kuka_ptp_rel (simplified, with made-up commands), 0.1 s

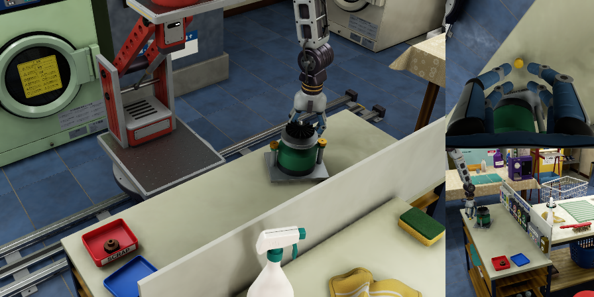R joints -14 68 97 0 15 -31, 705 134 40, 0 0 -100, 70 71 0, 25, tips 19 -21 146, 18 21 146, -18 21 146, -18 -20 147. Torso joints 565. Base. Camera 1548 -766 911, -65 45 -61, 57 82 0

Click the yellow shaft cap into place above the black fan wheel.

PTP_REL {A1 0.03, A2 0.82, A3 -0.52, A4 0.01, A5 -0.28, A6 -0.04}
GRIP(25.6)
